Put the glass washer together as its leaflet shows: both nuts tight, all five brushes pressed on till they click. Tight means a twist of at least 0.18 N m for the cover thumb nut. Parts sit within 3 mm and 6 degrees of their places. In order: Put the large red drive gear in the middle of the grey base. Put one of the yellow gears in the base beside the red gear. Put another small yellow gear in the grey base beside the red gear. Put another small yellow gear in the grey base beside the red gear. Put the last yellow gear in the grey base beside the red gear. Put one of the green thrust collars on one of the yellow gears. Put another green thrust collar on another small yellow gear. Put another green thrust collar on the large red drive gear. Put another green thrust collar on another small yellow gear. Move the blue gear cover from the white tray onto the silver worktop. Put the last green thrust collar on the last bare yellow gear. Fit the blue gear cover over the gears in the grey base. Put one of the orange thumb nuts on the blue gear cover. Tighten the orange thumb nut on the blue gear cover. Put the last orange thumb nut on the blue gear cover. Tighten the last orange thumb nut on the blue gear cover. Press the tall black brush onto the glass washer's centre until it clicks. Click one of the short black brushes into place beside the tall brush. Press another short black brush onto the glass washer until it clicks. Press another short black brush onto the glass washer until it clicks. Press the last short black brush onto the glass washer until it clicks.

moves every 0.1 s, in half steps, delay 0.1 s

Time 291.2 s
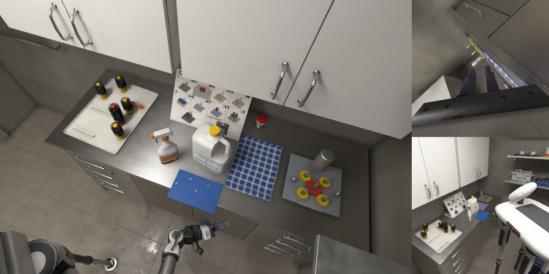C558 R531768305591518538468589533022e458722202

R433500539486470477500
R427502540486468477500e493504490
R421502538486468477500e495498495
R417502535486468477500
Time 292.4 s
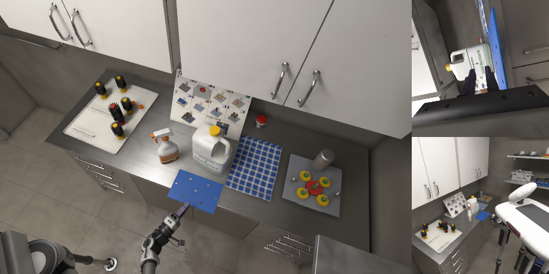C558 R489769324559502580499600498022e456721199

hold
hold
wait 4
R502500501
hold
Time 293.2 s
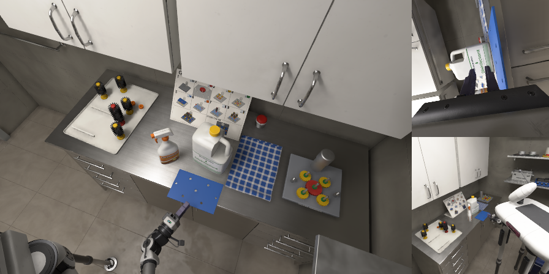C558 R488769324559502581499600498022e456721199

hold
hold
R498524499
R497546497498498499500
R497554497e502534507
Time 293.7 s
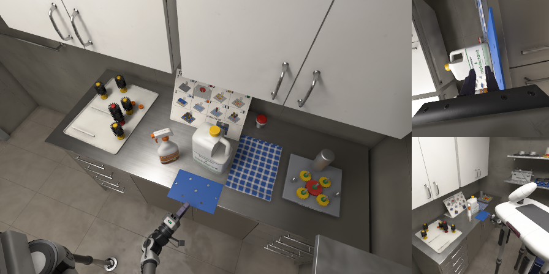C558 R488771324559502581499600498022e456722199

R499546498
R499536502
R503526503
R508512508
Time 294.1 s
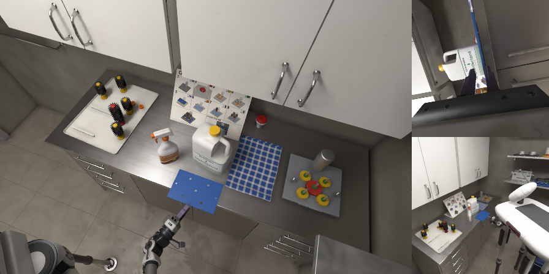C558 R488781323558502581499600497022e456729200

R511504513
R512500518
R510500515
R512500516
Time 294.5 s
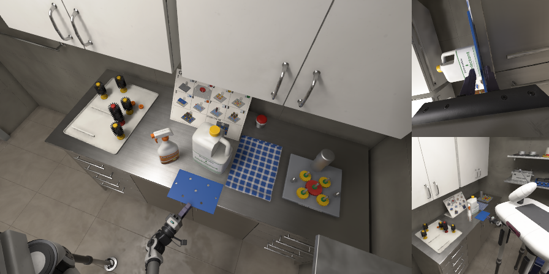C558 R490782326558503581499600497022e458731202

R510500515
R510500515
R509500511
R507500506
